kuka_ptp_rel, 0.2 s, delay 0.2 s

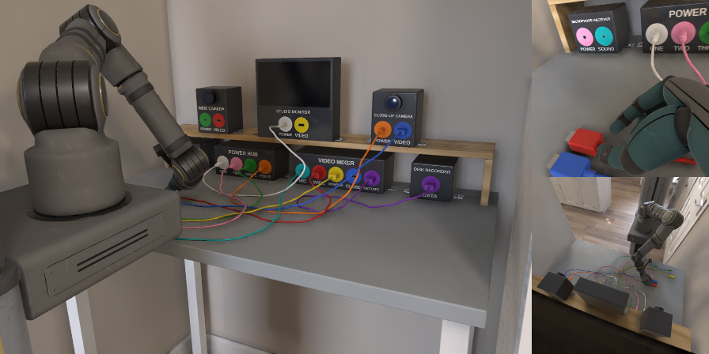R joints -43 63 -35 120 -33 -72 98, 466 178 21, 0 79 -61, 100 -3 -3, 6, tips 13 26 104, 13 53 104, 5 37 62. Torso joints 581. Base. Camera -371 -559 363, 84 46 -28, 48 -88 -3

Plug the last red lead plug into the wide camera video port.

PTP_REL {A1 0.03, A2 0.12, A3 0.13, A4 -0.18, A5 0.11, A6 0.10, A7 -0.04}
GRIP(9.3)
SET_thumb({thumb_x -1.4, thumb_y -15.0, thumb_z 5.5})
SET_index({index_x -2.2, index_y 14.5, index_z 5.7})
SET_middle({middle_x 0.0, middle_y 0.0, middle_z 1.9})
